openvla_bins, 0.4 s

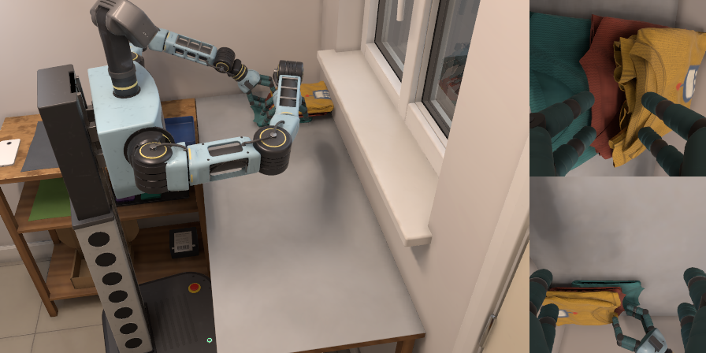R 64 -192 1677, -3 42 91, -99 12 -9, 112, tips 18 -66 131, 19 66 131, -19 66 131, -19 -66 131. L 12 -291 1959, 68 49 54, 72 -59 -37, 41, tips 19 28 131, 19 -28 131, -19 -29 131, -19 28 131. Base. Camera 1119, -3 -76 -65

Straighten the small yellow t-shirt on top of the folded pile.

128 128 128 128 128 128 255 128 128 128 128 128 128 128 128 128 128 128 128 133 128 129 129 131 124 93 128 128 128 128 128 128 128 128 128 128 128 128 128 128 128
